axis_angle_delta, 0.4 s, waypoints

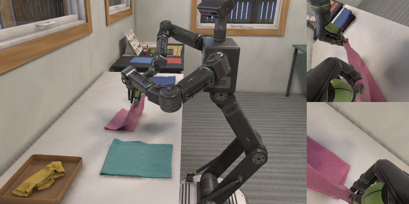R 446 -77 957, -1 -5 -100, 98 -17 0, 0, tips 17 35 124, 22 51 126, 5 44 124, -13 47 122, -28 49 109. L 453 144 966, 10 -1 -100, 10 99 0, 0, tips 18 -50 122, 22 -66 125, 5 -63 125, -13 -59 122, -27 -62 109. Base. Camera 183 1492 1534, 12 -92 -38, -99 -13 0

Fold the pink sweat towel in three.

right position: -0.3 0.0 -0.3; rotation: 0.05 0.38 -0.92 0.1; thumb: 0.3 3.7 -1.9; index: -0.3 -2.3 -1.2; middle: 0.0 -0.7 -0.4; little: 0.0 0.0 0.0
left position: -0.3 0.0 -0.3; rotation: 0.25 0.84 -0.48 0.1; thumb: 0.2 -2.7 -1.7; index: -0.1 2.0 -0.7; middle: 0.0 0.9 -0.4; ring: 0.0 0.0 0.0; little: 0.0 0.0 0.0
base: 0.0 -0.1 0.0
